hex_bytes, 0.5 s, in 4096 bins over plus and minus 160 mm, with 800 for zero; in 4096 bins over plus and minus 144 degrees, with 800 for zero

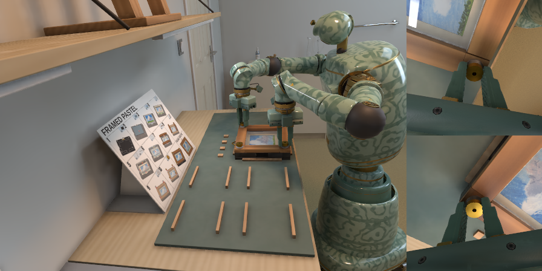R 126 460 1162, -1 100 -1, 63 0 -78, 22. L 246 460 937, 1 100 0, 100 -1 -6, 22. Base. Camera 531, -4 40 92, 100 10 0

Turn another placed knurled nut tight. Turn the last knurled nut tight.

8058058067FD801653A907FA7FE7FD803801658A90800800800
